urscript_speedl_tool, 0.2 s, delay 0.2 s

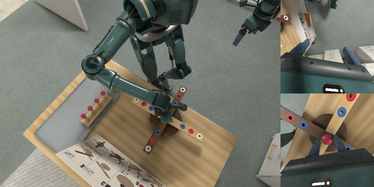R 115 870 263, 21 98 2, 16 -1 -99, 45. L 459 653 562, 0 100 0, 83 0 56, 110. Base. Camera 965, -2 91 40, 100 2 0

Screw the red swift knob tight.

speedl(in_tool([0.004, -0.001, -0.004, 0.01, -0.39, 0.00]), a=5) # right
rq_move(151) # right
speedl(in_tool([0.000, 0.000, 0.000, 0.00, 0.00, 0.00]), a=5) # left
rq_move(0) # left
set_base([0.000, 0.000, 0.00])
